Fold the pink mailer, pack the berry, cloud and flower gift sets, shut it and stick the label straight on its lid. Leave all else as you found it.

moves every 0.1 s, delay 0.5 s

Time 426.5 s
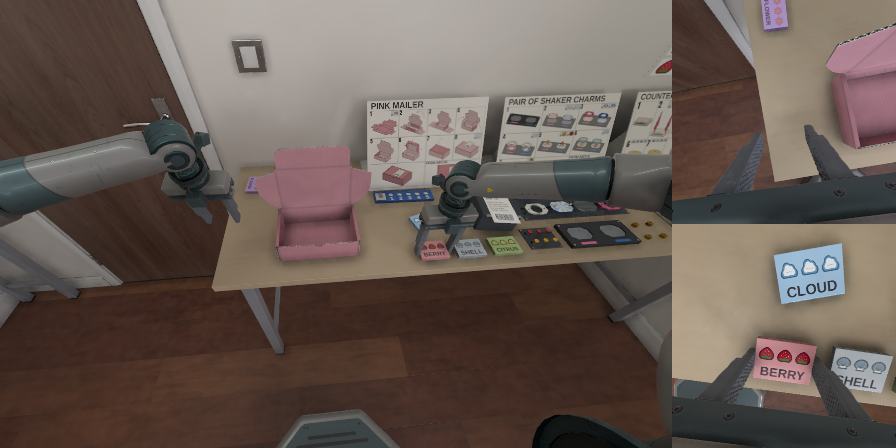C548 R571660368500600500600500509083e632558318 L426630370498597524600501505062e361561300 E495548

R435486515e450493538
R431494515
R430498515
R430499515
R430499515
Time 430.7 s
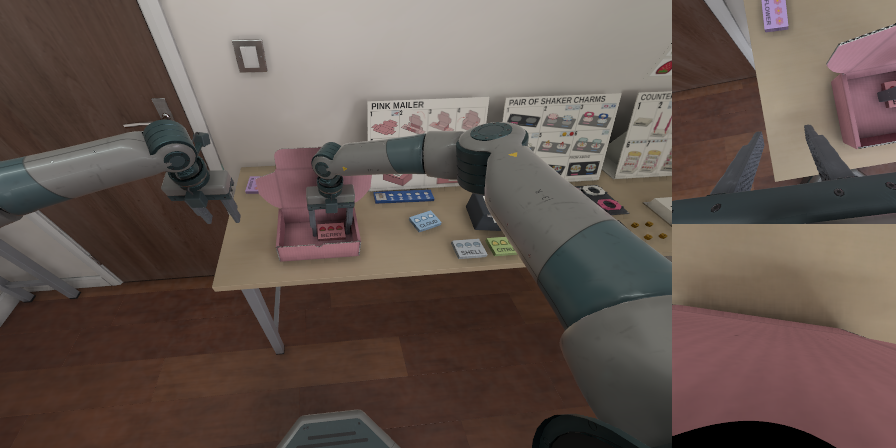C548 R496661386500600500600500509093e566565345 L426630370498597525600501505062e362561300 E495548

R536471504500521500500
R545482506500536500505e534486495 Le502502502
R549490507500548500500
R551494508500555500504
R552497507500558500500
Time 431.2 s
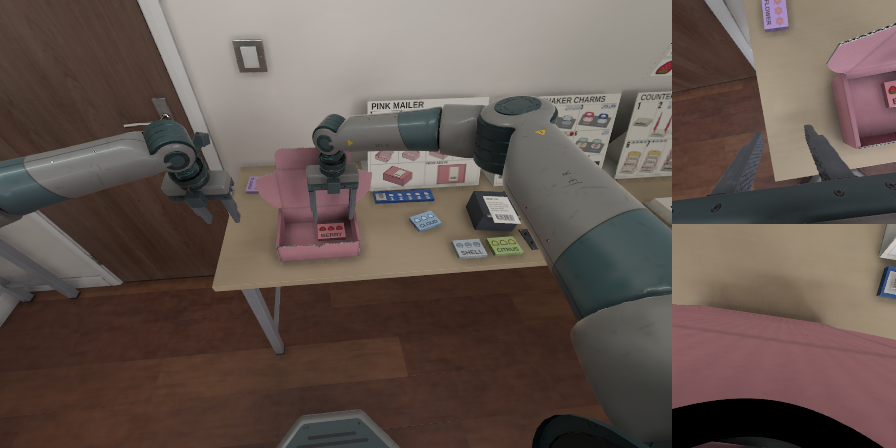C548 R499643386500600500600500509093e570555346 L426630370498597525600501505062e362561300 E495548

R552497507500560500504
R552498507500560500500
R552498507500560500504e533497488
R552498507500560500500e531496488
R552498507500561500505e529495488
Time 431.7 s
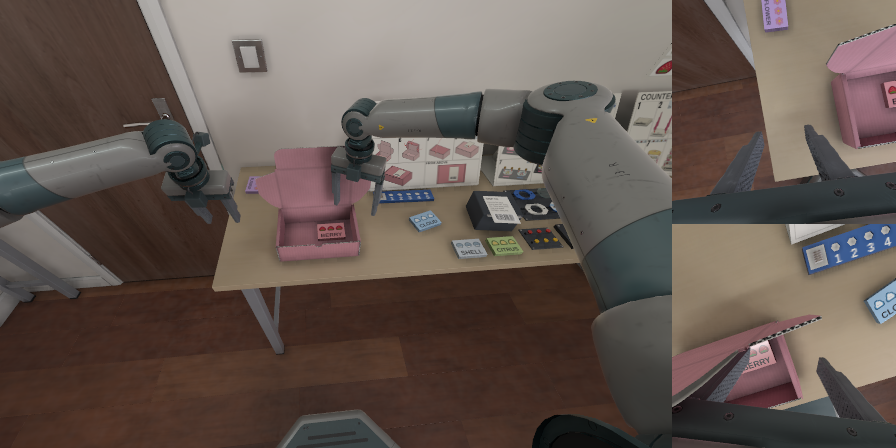C548 R516637389500600501589500455102e584548344 L426630370498597525600501505062e361561300 E495548

R552498507500561500500
R552498507500561500500
R552498507500560500500
R551498507500560500500
R552499507500560500500
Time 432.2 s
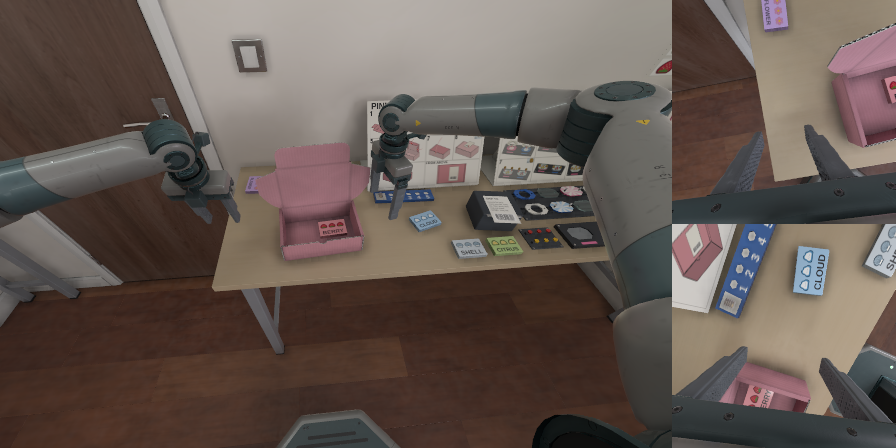C548 R537636392500600500527500404115e598547339 L426630370498597525600501505062e361562300 E495548

R550503507500557500500
R547510507500552500500
R538521505500540499500e508509495
R525534503500525499500
R513535500
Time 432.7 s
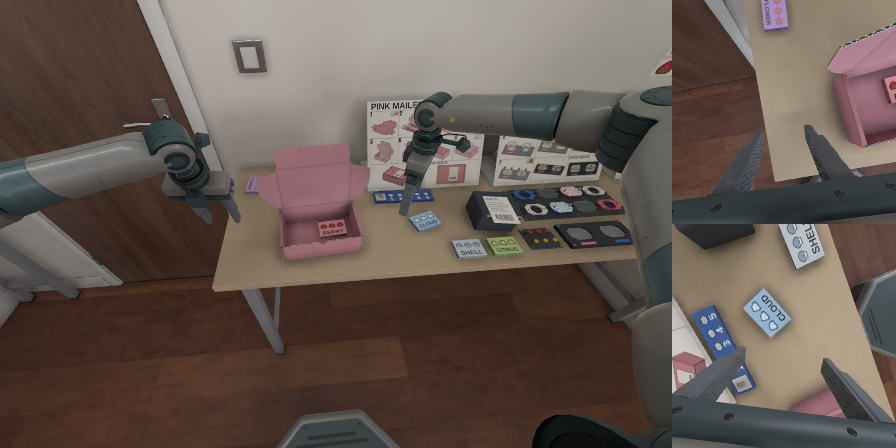C548 R557636396500600500446500416115e610546334 L426630370498597525600501505062e361562300 E495548

R504524500
R501511499
R500503499501500500500
hold
hold
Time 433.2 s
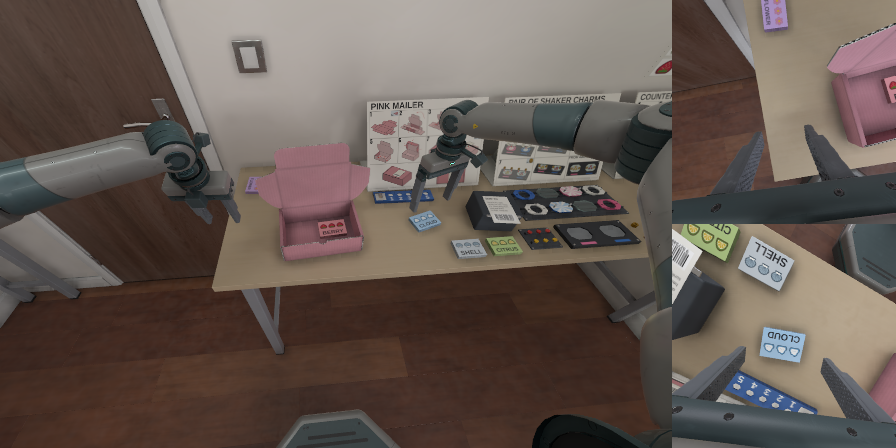C548 R572644399500600499408500460115e616549330 L426630370498597525600501505062e361562300 E495548

hold
hold
hold
R499499499
hold
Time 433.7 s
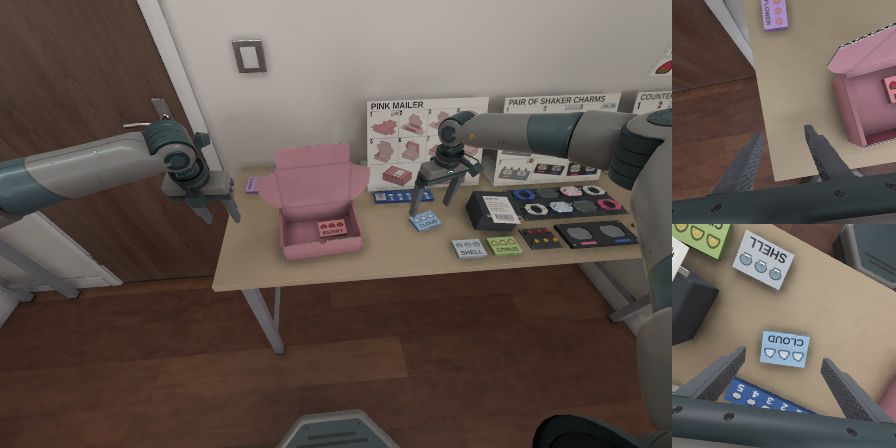C548 R573648399500600500408500462115e616552331 L426630370498597525600501505062e361562300 E495548

hold
R499517499500500500484
R499533499
R500540499
R500534500
R500523499
R499514499
R500507498
hold
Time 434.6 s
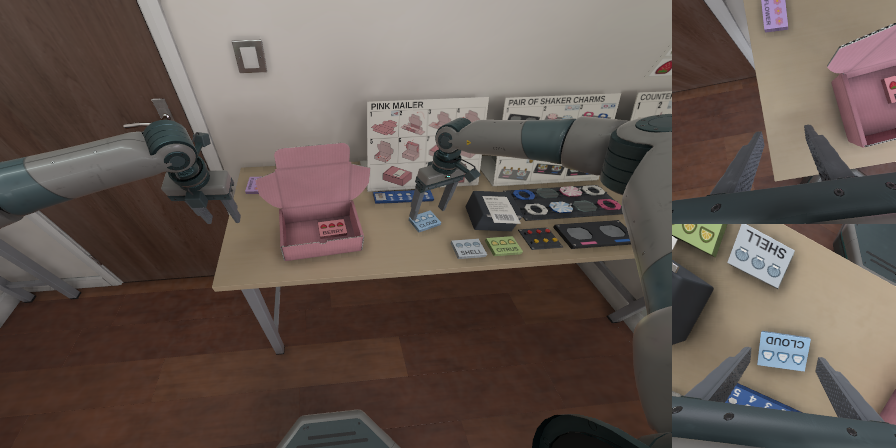C548 R573654399500600499408500461099e615554331 L426630370498597525600501505062e361562300 E495548

hold
hold
R500499499500500500474
hold
hold
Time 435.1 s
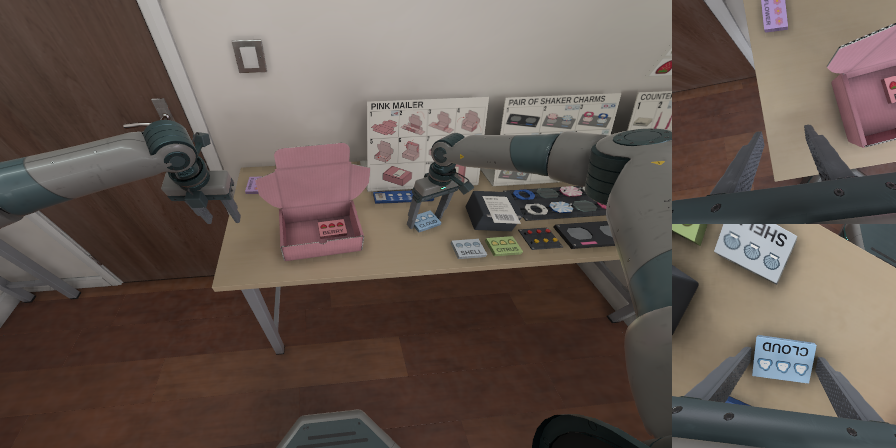C548 R573663399500600499408500461099e613560332 L426630370498597525600501505062e361562300 E495548

hold
hold
hold
R500484499
R500468499
R500455499
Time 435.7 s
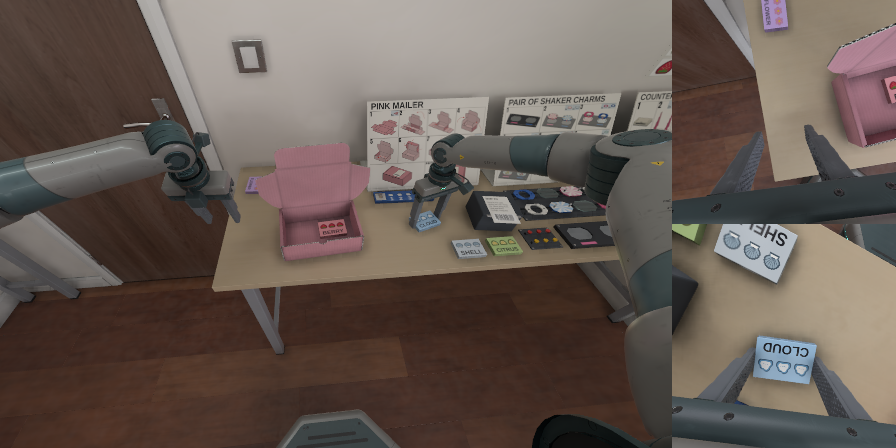C548 R573663399500600499408500461082e613560332 L426630370498597525600501505062e361562300 E495548

R499451498500497500500
R496451498500482500500
R491452498500466500500e499477501
R480459496500451500500e493479504
R470467495500443500500
R461479494500439500500
R455488493499438500500
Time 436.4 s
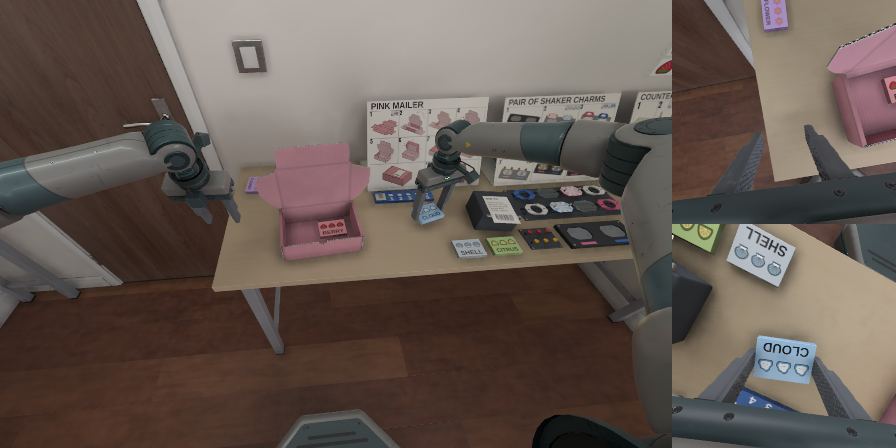C548 R573652399500600500408500461082e616554331 L426630370498597525600501505062e361562300 E495548

R453494492499438500500
R451498492500438500500
R451498493500438500500
R451499492500438500500e468502515
R451499492500438500500
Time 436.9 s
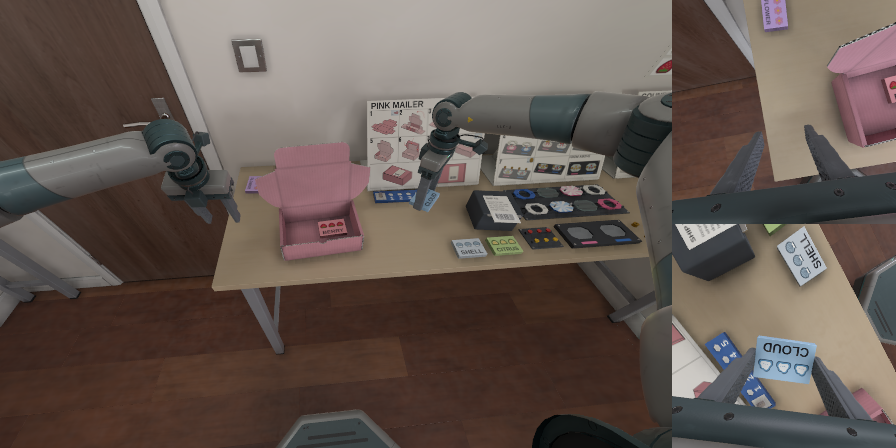C548 R564636398500600501448500414082e614546332 L426629370498597524600501505062e361561300 E495548

R451499492500437501500
R451499492500437501500
R451499492500437501500
R451499493500438500500
R451499493501439500500
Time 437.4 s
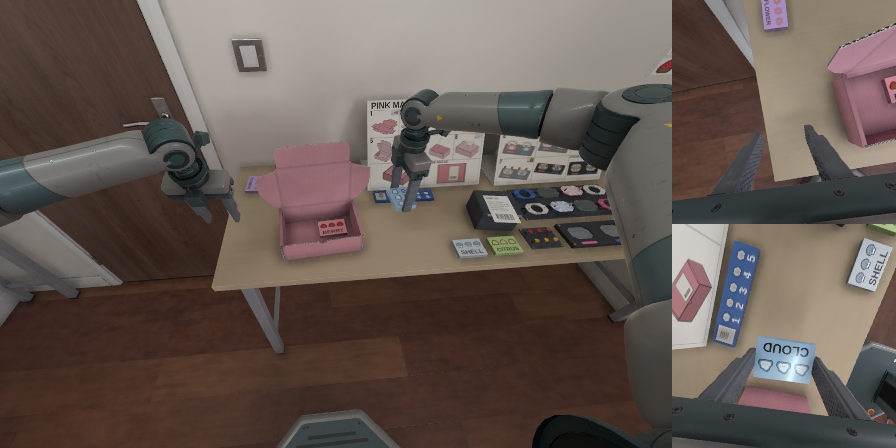C548 R545635395501600500531500405082e604547337 L426629370498597525600501505062e361561300 E495548

R451499493501447500500e461502510
R452500492501458500500
R453502492500473500500
R454506492
R460516493
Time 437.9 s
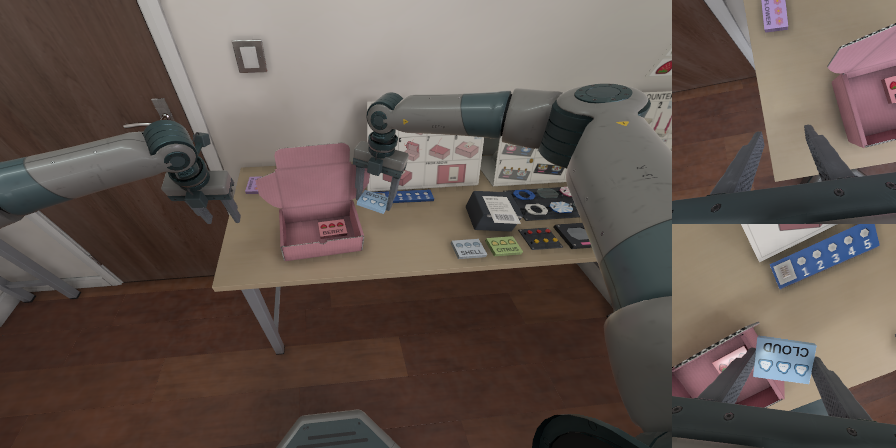C548 R526636392500600500593500463082e592548342 L426630370498597525600501505062e361562300 E495548

R467527495
R479537496
R488542497501500501500
R496542498
R499537499
